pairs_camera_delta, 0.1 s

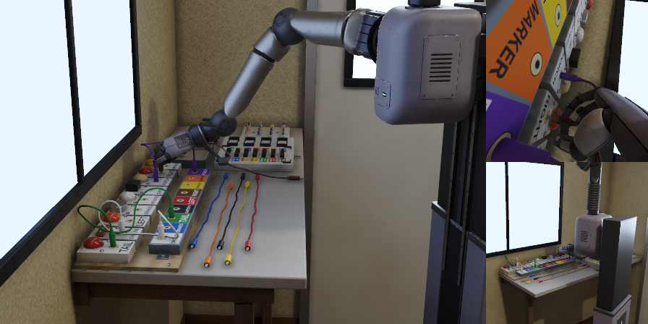R -218 8 1750, -63 50 59, -65 7 -76, 1, tips 12 29 90, 17 47 92, 6 38 53, -9 37 46. Base. Camera 543, 0 -96 -28

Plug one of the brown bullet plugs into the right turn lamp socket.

position x=+2 y=+7 z=+3 rotation rx=-1.3 ry=-0.2 rz=+0.9 grip=-1 thumb thumb_x=+6 thumb_y=+24 thumb_z=-16 index index_x=+3 index_y=-22 index_z=-18 middle middle_x=+0 middle_y=+0 middle_z=+1 ring ring_x=+0 ring_y=-1 ring_z=+1
